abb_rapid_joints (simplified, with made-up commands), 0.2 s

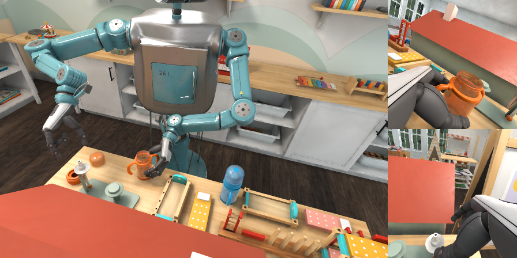R joints 70 66 -68 122 -143 67 -71, 548 -266 966, 32 42 -85, 80 -60 0, 42, tips 15 8 125, 15 86 126, 6 43 74. L joints 61 16 -106 100 153 75 -3, 484 -65 830, 50 -76 -41, -84 -55 0, 53, tips 15 -11 124, 21 -78 125, 4 -79 125. Torso joints 281. Base. Camera 991 106 1440, -78 0 -63, -5 100 7
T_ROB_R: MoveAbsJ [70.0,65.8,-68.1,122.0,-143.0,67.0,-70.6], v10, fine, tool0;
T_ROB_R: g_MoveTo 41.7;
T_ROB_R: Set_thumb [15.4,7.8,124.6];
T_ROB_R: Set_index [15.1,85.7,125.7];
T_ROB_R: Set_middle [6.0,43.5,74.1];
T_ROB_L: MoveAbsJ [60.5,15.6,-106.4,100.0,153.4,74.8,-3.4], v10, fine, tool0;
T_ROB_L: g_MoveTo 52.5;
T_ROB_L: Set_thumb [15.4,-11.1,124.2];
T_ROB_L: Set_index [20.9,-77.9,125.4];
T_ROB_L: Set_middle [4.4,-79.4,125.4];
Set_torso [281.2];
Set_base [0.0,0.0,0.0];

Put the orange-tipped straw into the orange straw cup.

T_ROB_R: MoveAbsJ [67.3,61.0,-69.8,117.9,-148.2,65.8,-68.7], v200, fine, tool0;
T_ROB_R: g_MoveTo 27.5;
T_ROB_R: Set_thumb [15.4,17.0,124.5];
T_ROB_R: Set_index [15.1,75.7,125.8];
T_ROB_R: Set_middle [6.0,43.5,74.2];
T_ROB_L: g_MoveTo 37.8;
T_ROB_L: Set_thumb [17.0,-42.1,118.2];
T_ROB_L: Set_index [20.4,-59.1,122.1];
T_ROB_L: Set_middle [4.1,-67.4,122.1];
Set_base [0.0,-0.1,0.0];
